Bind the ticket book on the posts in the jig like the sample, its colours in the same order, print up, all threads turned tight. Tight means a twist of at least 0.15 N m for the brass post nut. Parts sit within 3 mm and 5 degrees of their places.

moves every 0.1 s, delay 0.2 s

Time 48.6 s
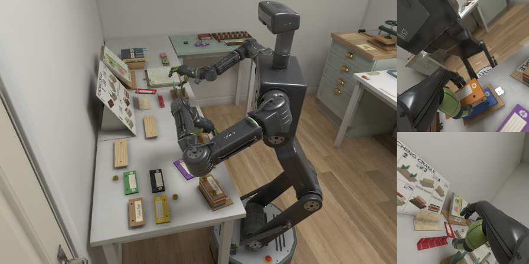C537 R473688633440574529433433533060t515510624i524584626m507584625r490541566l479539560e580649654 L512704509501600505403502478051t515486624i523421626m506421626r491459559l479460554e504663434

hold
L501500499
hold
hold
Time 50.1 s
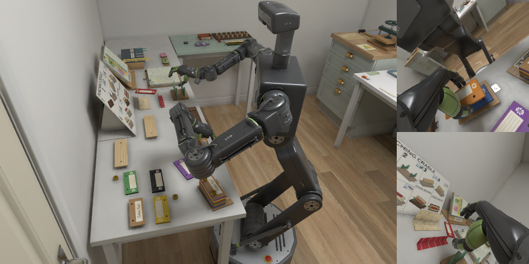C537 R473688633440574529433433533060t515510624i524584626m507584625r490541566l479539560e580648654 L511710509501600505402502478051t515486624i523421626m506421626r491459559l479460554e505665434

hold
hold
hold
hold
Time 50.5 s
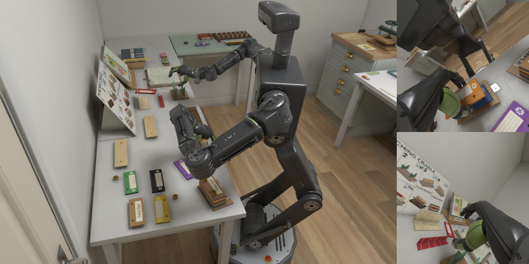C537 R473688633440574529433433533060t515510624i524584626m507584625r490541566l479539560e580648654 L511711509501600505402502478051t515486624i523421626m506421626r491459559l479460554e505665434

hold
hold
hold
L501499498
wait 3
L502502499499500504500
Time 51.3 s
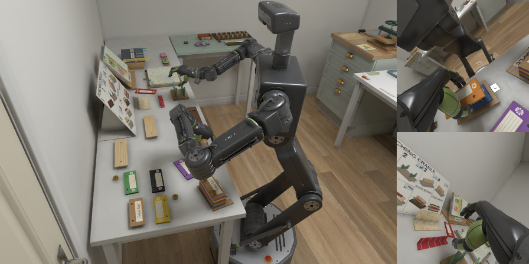C537 R473688633440574529433433533060t515510624i524584626m507584625r490541566l479539560e580648654 L511711509501600505402502478051t515486624i523421626m506421626r491459559l479460554e505665433

L502505500498500507500
L502506500498500506500
L502504500
L501502498
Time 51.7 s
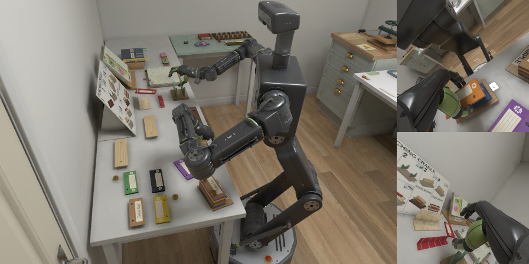C537 R473688633440574529433433533060t515510624i524584626m507584625r490541566l479539560e580648654 L512713509495600503403496478051t515486624i523421626m506421626r491459559l479460554e505665433

L501501497
L501500497501500499500
L501500498501500498500
L500500499501500496500
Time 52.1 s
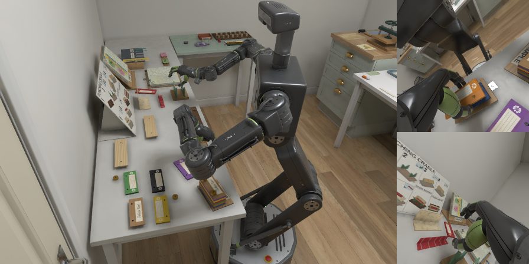C537 R473688633440574529433433533060t515510624i524584626m507584625r490541566l479539560e580648654 L512714508494600503403495478051t515486624i523421626m506421626r491459559l479460554e505666433

L499501500502500494500
L499505500
L500510499
L501512499
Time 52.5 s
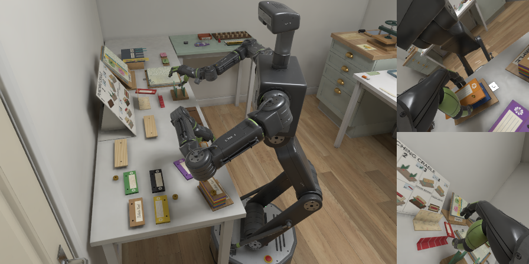C537 R473688633440574529433433533060t515510624i524584626m507584625r490541566l479539560e580648654 L511715509501600505402502478051t515486624i523421626m506421626r491459559l479460554e506667433

L501511499500500500500
L501511499
L501511499
L500508499
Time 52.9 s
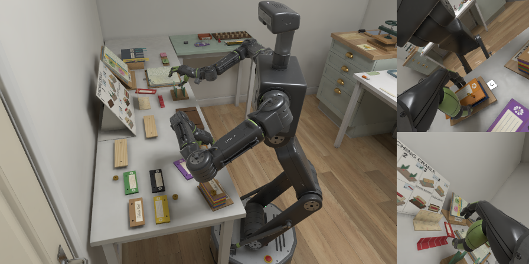C537 R473688633440574529433433533060t515510624i524584626m507584625r490541566l479539560e580648654 L512720509501600505402502478051t515486624i523421626m506421626r491459559l479460554e507669434

L500504499t500496500i501502500m500502499
L501501499t500499500i500501500m500501500
Lt500501500i500499500m500499500
Lt500503500i499497500m500497500
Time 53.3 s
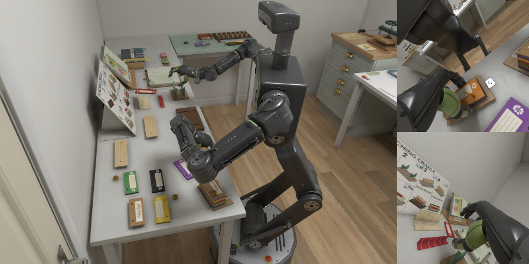C537 R473688633440574529433433533060t515510624i524584626m507584625r490541566l479539560e580648654 L511723509501600505402502478051t515487624i524421626m506421625r491459559l479460554e507671434

Lt500504500i500495500m500495500
Li500496500
Lr500500502l500500502
Lr500502503l500500503
Lr500502503
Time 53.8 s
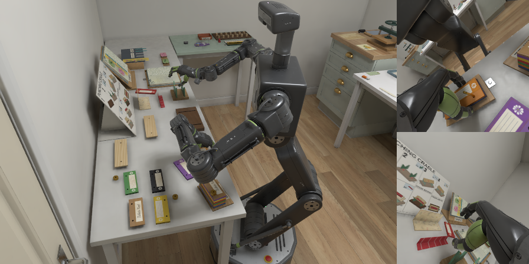C537 R473688633440574529433433533060t515510624i524584626m507584625r490541566l479539560e580648654 L511723509501600505402502478059t515491624i523416626m506416626r491459559l479460554e507671434

Lr500501503
Lt500499500l500500502
hold
Lr500500502
L501497499r499499502l500501501
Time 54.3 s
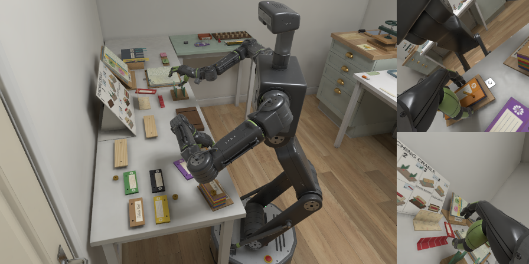C537 R473688633440574529433433533060t515510624i524584626m507584625r490541566l479539560e580648654 L511723509501600505402502478060t515491624i524416626m506416626r491461564l478460558e507671434

L501489499
L501479499
L501468499e493483498
L500461498500499500500e493481497
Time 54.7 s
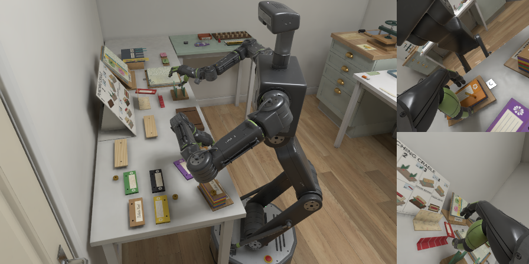C537 R473688633440574529433433533060t515510624i524584626m507584625r490541566l479539560e580648654 L512720509501600505402502478060t515491624i524416626m506416626r490460566l478461559e507670434

L495462496500494500500e496483494
L490468494499487500500l501500500
L484482491499480500500
L480494490500476500500
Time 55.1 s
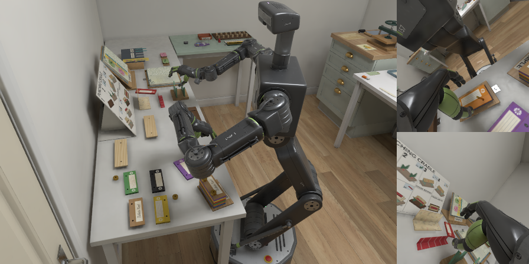C537 R473688634440574529433433533060t515510624i524584626m507584625r490541566l479539560e580649654 L510705508501600505404502472060t515491624i524416626m506415626r490460566l478461559e505663432

L478499489500474499500
L477500489499473499500
L478500490499473500500
L478500490499474501500
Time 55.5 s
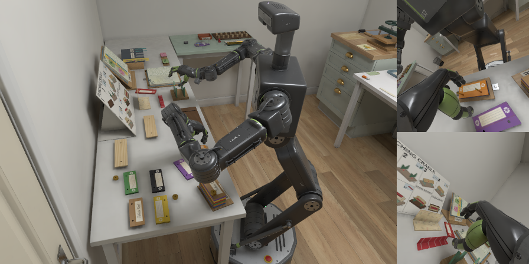C537 R473688633440574529433433533060t515510624i524584626m507584625r490541566l479539560e580649654 L500702504500600503420502440060t515491624i524416626m506415626r490460566l479461559e509660424

L478500490500474500500e511494485
L478499490500474500500
L478499489499474500500
L478500490499474500500
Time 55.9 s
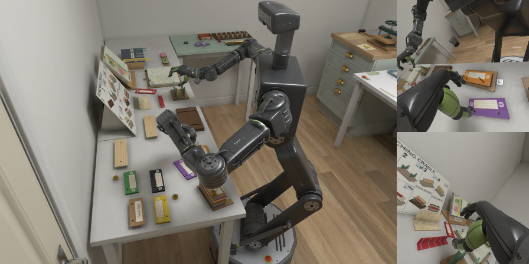C537 R473688633440574529433433533060t515510624i524584626m507584625r490541566l479539560e580649654 L490702500500600502450502413060t515491624i524416626m506415626r490460566l479461559e513659417

L478499490499474500500
L477499490500473500500
L477500490500473501500
L478500489499474501500
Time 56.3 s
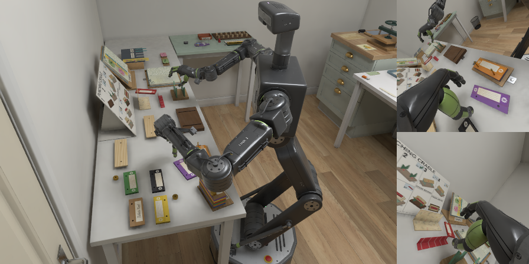C537 R473688633440574529433433533060t515510624i524584626m507584625r490541566l479539560e580648654 L480702496500600500487500401060t515491624i524416626m506415626r490460566l479461559e517657412

L478499490500474500500
L478499490500473500500e503495496
L478500490500474500500e501493497
L478499490500474501500e500496499
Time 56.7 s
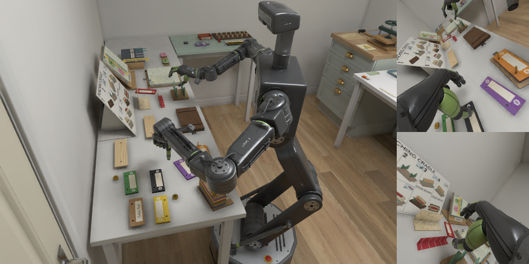C537 R473688633440574529433433533060t515510624i524584626m507584625r490541566l479539560e580648654 L469703492500600500527500404060t515491624i524416626m506415626r490460566l479461559e520656409

L477499489500473501500
L477499489500473500500
L477499490500473500500
L477499490500473501500
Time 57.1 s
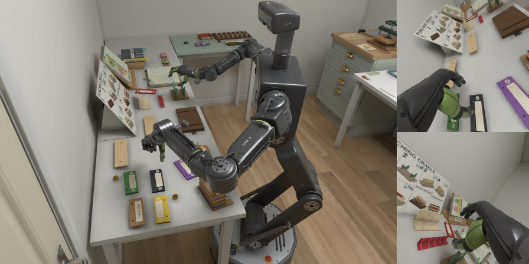C537 R473688633440574529433433533060t515510624i524584626m507584625r490541566l479539560e580648654 L459703487500600500562500421060t515491624i524416626m506415626r490460566l479461559e521654408

L478499490500473501500
L478499490500473500500
L478499490500473500500
L478499490500473500500
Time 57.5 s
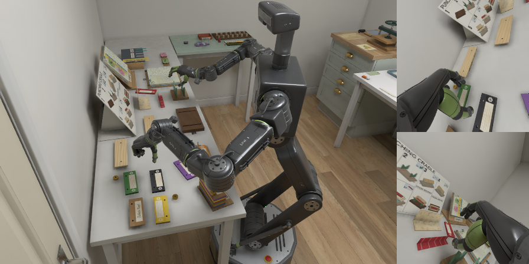C537 R473688633440574529433433533060t515510624i524584626m507584625r490541566l479539560e580649654 L448703483500600500590500456060t515491624i524416626m506415626r490460566l479461559e517655412

L477499489500473501500
L478499490500474501500
L478500490500474500500
L478504490500474500500e484501521
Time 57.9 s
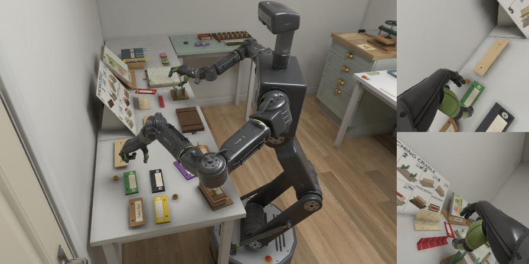C537 R473688633440574529433433533060t515510624i524584626m507584625r490541566l479539560e580649654 L439703479500600501599500489060t515491624i524416626m506415626r490460566l479461559e514657416

L483517492499480500500
L489529495499487500500
L496530497500493501500
L499521498
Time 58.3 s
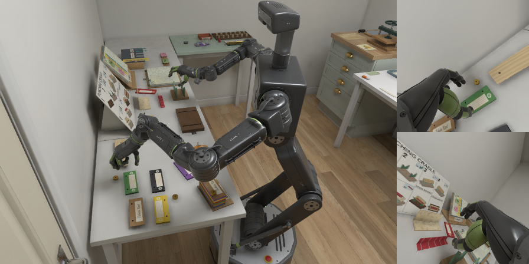C537 R473688633440574529433433533060t515510624i524584626m507584625r490541566l479539560e580648654 L430709476501600500597499522060t515491624i524416626m506415626r490460566l479461559e508658424

L501511499
hold
hold
hold
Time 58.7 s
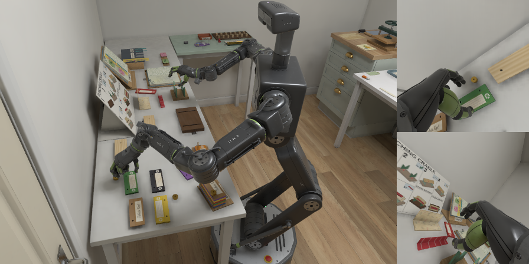C537 R473688633440574529433433533060t515510624i524584626m507584625r490541566l479539560e580648654 L429717475500600500597500526060t515491624i524416626m506415626r490460566l479461559e508663427

hold
L503509502500500499500
L505518504500501499500
L505521504
L503518501
L501514500
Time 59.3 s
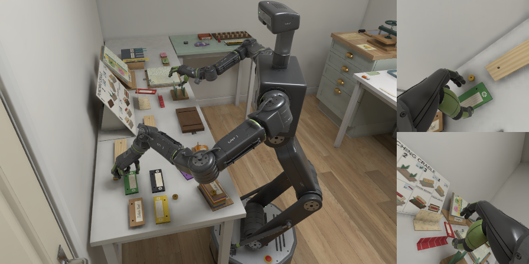C537 R473688633440574529433433533060t515510624i524584626m507584625r490541566l479539560e580648654 L430721476501600500597499525060t515491624i524416626m506415626r490460566l479461559e508665428

L501509499
L501506500
L501504499
L501502499
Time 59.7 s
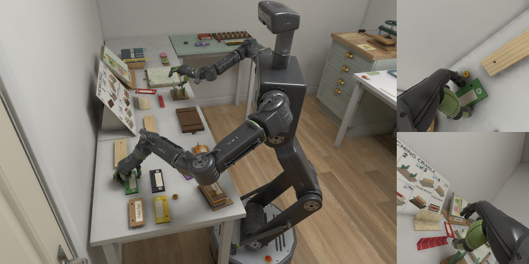C537 R473688633440574529433433533060t515510624i524584626m507584625r490541566l479539560e580648654 L430727477501600500597499525060t515491624i524416626m506415626r490460566l479461559e509668429

hold
R500499499
Lt500495500i500504500m500505500
hold
